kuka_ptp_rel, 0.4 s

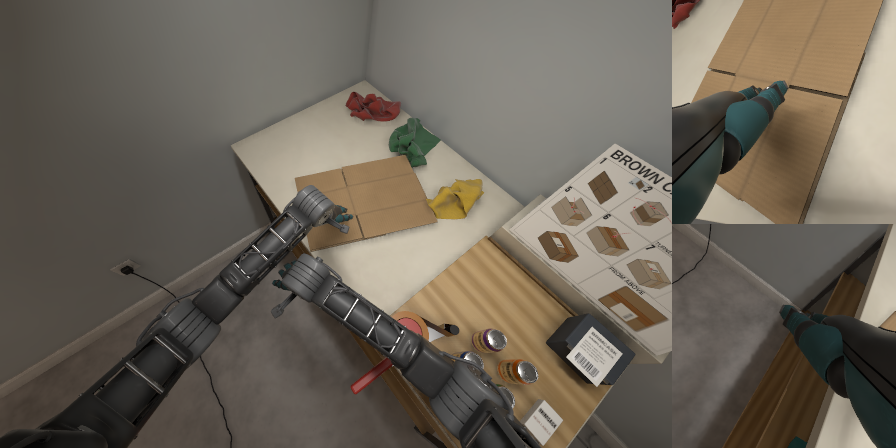R joints 29 0 -64 88 21 -85 19, 374 128 867, -23 -25 -94, 63 69 -35, 29, tips 56 104 74, 27 144 97, 4 153 101, -17 145 98. L joints 31 12 -38 79 20 -79 20, 568 93 869, -28 8 -96, -93 22 29, 30, tips 55 -104 74, 27 -144 96, 5 -154 102, -17 -145 97. Torso joints 453. Base. Head 10 62. Camera 223 11 1598, 46 8 -88, 17 -98 0

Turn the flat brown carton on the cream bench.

R: PTP_REL {A1 0.00, A2 -0.09, A3 -0.03, A4 -0.12, A5 -0.03, A6 0.07, A7 0.02}
R: GRIP(29.9)
L: PTP_REL {A1 1.24, A2 0.16, A3 -3.91, A4 0.21, A5 2.57, A6 -1.03, A7 0.41}
L: GRIP(29.4)
